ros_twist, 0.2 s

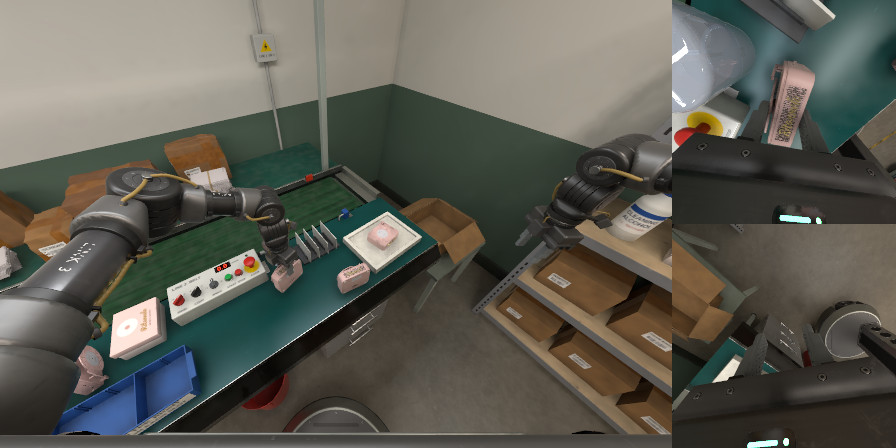R 514 -538 242, 0 0 -100, -100 -4 0, 50. L 561 175 83, 0 0 -100, -61 -79 0, 41. Base. Head 0 46. Camera 131 0 744, 70 0 -72, 0 -100 0

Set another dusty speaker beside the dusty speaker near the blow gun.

right_twist: {linear: {x: 0.004, y: 0.053, z: -0.012}, angular: {x: 0.00, y: 0.00, z: 0.04}}
right_gripper: {position: 0.056}
left_twist: {linear: {x: 0.003, y: 0.004, z: 0.052}, angular: {x: 0.00, y: 0.00, z: 0.00}}
left_gripper: {position: 0.035}
cmd_vel: {linear: {x: 0.000, y: 0.000}, angular: {z: 0.00}}
head: {pan: 0.00, tilt: 0.00}
